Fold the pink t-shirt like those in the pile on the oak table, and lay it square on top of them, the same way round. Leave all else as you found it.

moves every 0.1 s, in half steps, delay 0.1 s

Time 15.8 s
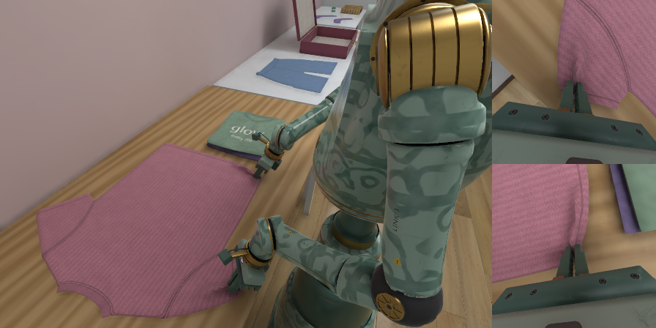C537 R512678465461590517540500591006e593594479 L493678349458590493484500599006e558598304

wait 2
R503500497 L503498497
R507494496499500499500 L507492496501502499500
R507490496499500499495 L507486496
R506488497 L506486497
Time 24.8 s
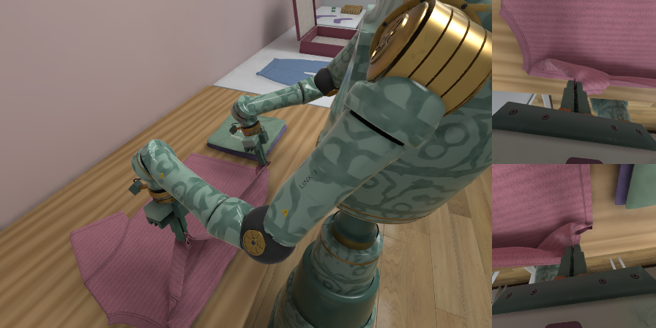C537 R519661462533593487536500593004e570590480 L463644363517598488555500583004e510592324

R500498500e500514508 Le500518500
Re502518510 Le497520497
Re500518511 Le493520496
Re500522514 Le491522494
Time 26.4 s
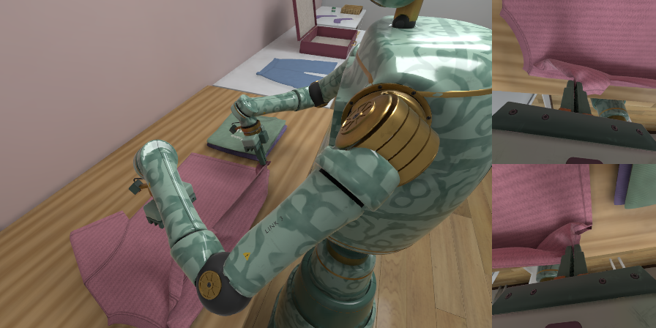C537 R519660462533593487536500593004e568609497 L463644363517598488555501583004e492605309

Re489516526 L501500499e469504483
Re488516524 Le472506486
Re488516524 Le473506488
Re488516524 Le472504489
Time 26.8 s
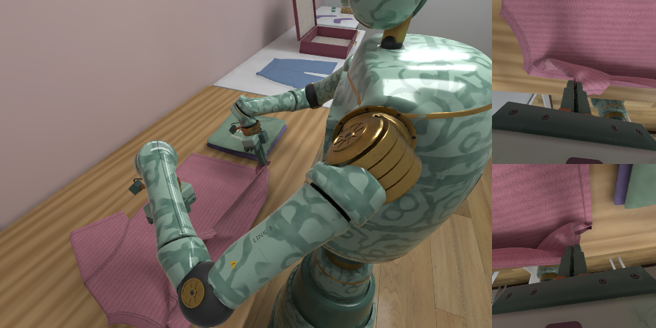C537 R519661462533593487536500593004e566611501 L463644363517598488555501583004e487606307

Re488516524 L500500500e473504490
Re488516521 Le474506492
Re489512517 Le480506495
Re490508513 Le484504496
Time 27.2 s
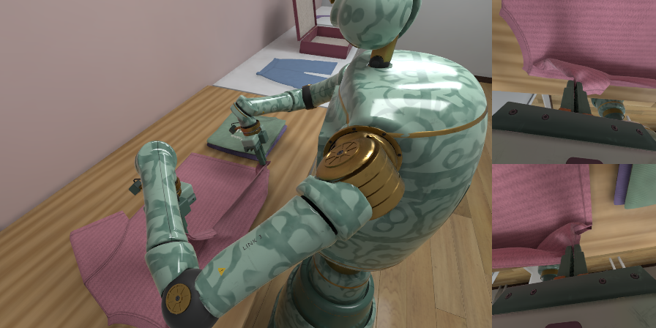C537 R519661462533593487536500593004e563615506 L463644363517598488555500583004e481607304

Re493506510 Le489502497
R503502500 L501502499
Re497504506 Le496502499
R500502500
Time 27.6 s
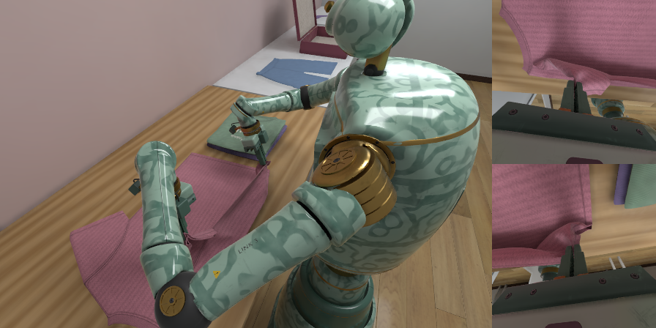C537 R519661462534593487536500593004e562616508 L463644363517598488555500583004e479608304

hold
hold
hold
hold
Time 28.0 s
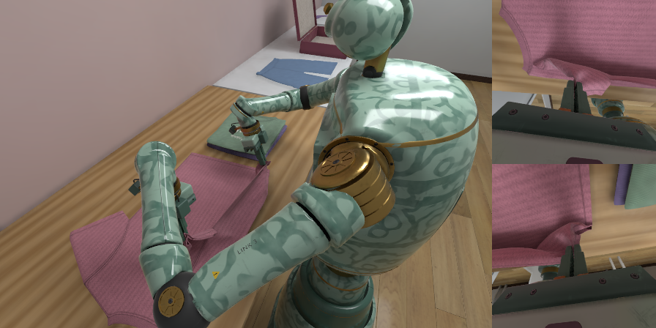C537 R519661462534593487536500593004e561616508 L463644363517598488555500583004e478608303

hold
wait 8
R506498497497500494500 L508496497497502494500
R513498496496500490500 L518494493494502492500
R515498496494500486500 L524494490491502489500e489470495
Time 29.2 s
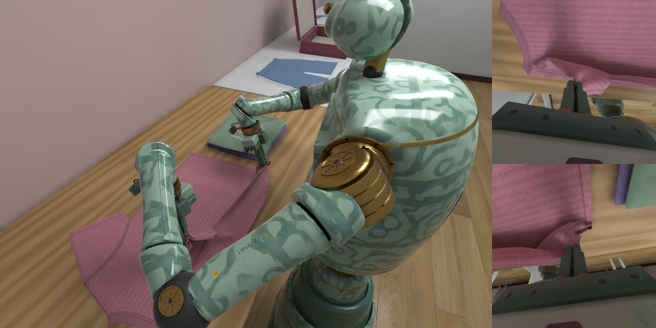C537 R519661462535593486536500593004e561616508 L464644363519597488556500583004e478607303

R518498493493500482500e487482507 L530492487490502485500e486462495
R520496491491500480500 L532490487488502483500e484460496
R520496491491500480500 L532490487488502483500e487462499
R521496493493500479500e487484502 L532490487488502483500e489464500
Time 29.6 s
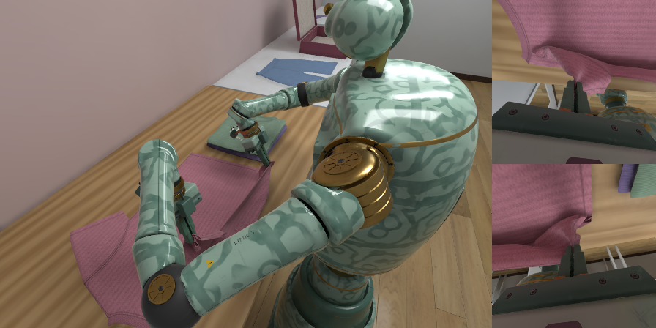C537 R523660460546587482536500593004e559613509 L470643360528594480557500582004e475600302

R521496493493500479500e485480504 L532490487488502483500e490466502
R518496493491500480500e487486502 L532492487488502483500e489468503
R518496493491500480500 L531490488490502485500e490468504
R518496493491500480500 L531490488490502485500e492470506
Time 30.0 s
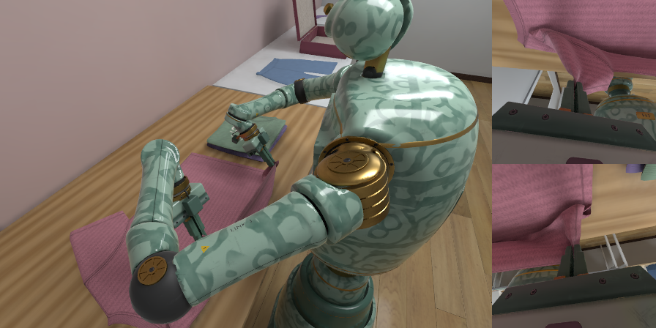C537 R527660459559577477536500593004e556610510 L477641357539588472558500581004e473592303

R518496493493500482500e486486500 L532490487488502483500e492472506
R517496494494500483500e487484502 L527490490491502486500e493476507
R511498497496500487500 L520492491493502490500e496484504
R506498497 Le497492503
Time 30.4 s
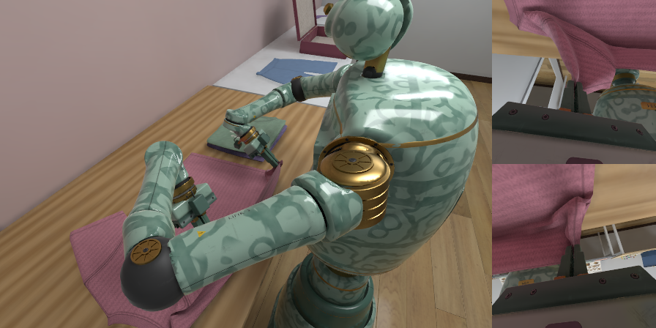C537 R531659457569567473536500593004e554608510 L483639355548581465559500581004e471586304

L504498499497500497500
hold
hold
R501500501
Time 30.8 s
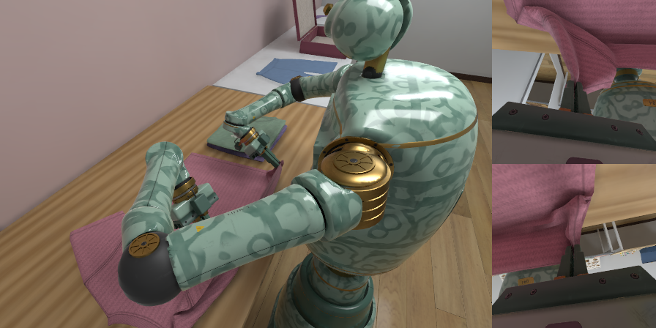C537 R532659457571565472536500593004e553608510 L485638354550578463559500581004e471585304

hold
hold
hold
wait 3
L511500497501492501500
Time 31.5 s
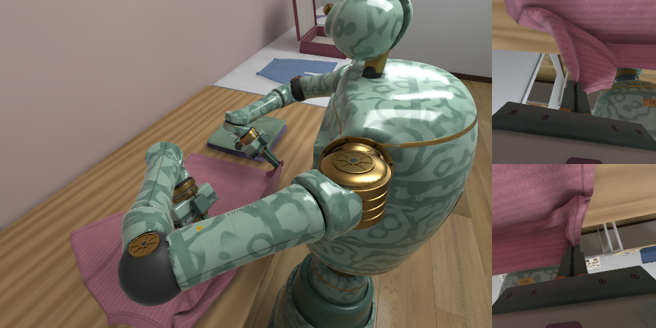C537 R532659457571565472536500593004e553608510 L485638354550578463559500581004e471585304

L523498494501486501500e510496476
L531498491501480501500e512490470
L535498490501476501500
L537498491503474503500
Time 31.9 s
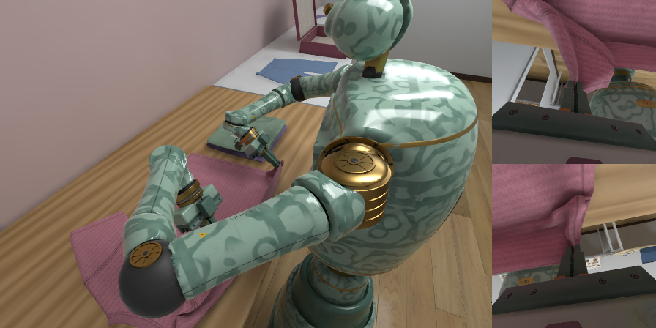C537 R532659457571565472536500593004e553608510 L490638353553579470549500587004e472584300

L537496491500474503500
L537496488500474503500
L537498488501474501500
L537498491501472501500
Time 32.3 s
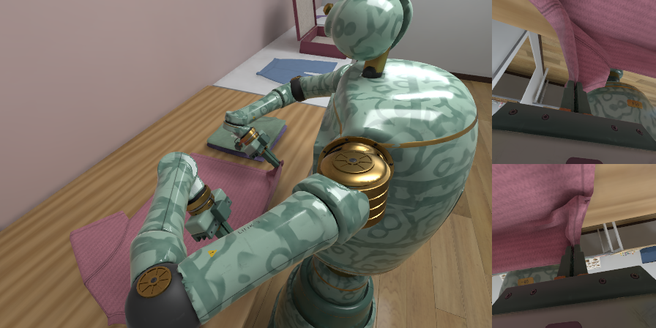C537 R532659457571565472536501593004e553608510 L498638351555581481531501595004e477584292

L534496491501474501500
L531496491501478501500
L525498494501482501500
L514498497501490501500
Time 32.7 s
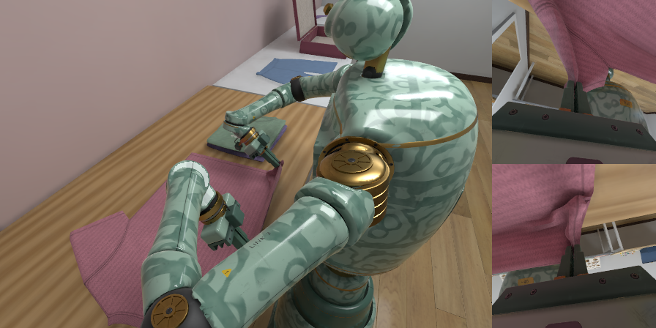C537 R532659457571565472536500593004e553608510 L505637349557582492514500599004e483584283

hold
hold
L500500500
hold
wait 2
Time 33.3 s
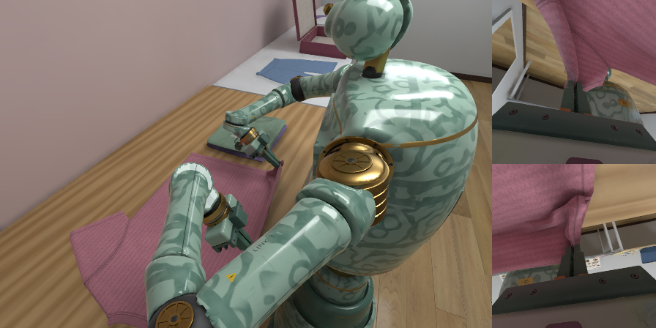C537 R532659457571565472536500593004e553608510 L505637349556582494511499599004e485584281

hold
R500500500499500499500 L492500503499500499500
R499500499500500497500 L482502505499500496500
R497500500500500497500 L470504507500502494500
R497500500500500497500 L463506509500504494500
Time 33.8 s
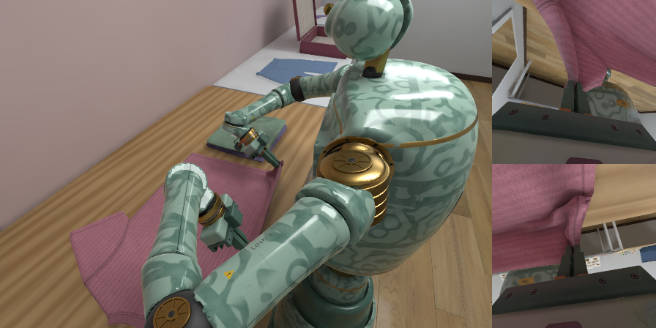C537 R532659457572564472536500593004e553608509 L503638350558581493511500599004e484584282

R497502500500500497500 L459510510497504494500
R494504500499500496500 L459512513498504493500
R494502500 L459512513498504493500
R494502500499500499500 L461514512498504493500
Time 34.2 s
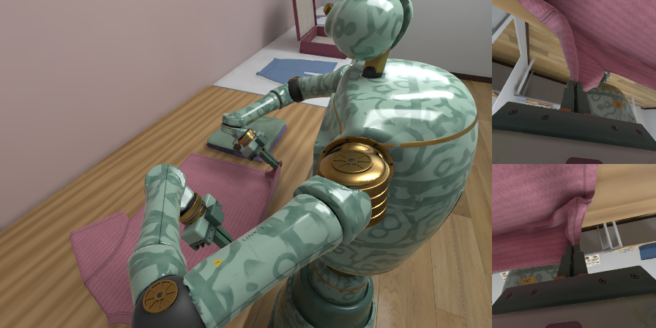C537 R530660457573561471537500593004e551608508 L494640352563577491515500599004e480585288

R493502502500500497500e486490497 L462518510498506493500
R493504502500500497500e484488496 L463520509497506494500
R493504502499500499500e489494495 L463524509499506496500
R493504502499500499500 L465526510500506494500
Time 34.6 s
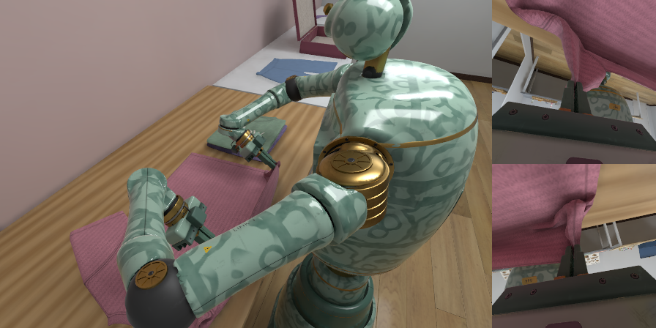C537 R529661457575560471536500593004e549607508 L485644354566574487519501598004e475587295

R493506502500500497500 L468528510498506493500
R493506502500500497500 L468530510497506494500
R492506503497500497500 L469530512499508496500
R492506503497500497500 L470532510500508497500
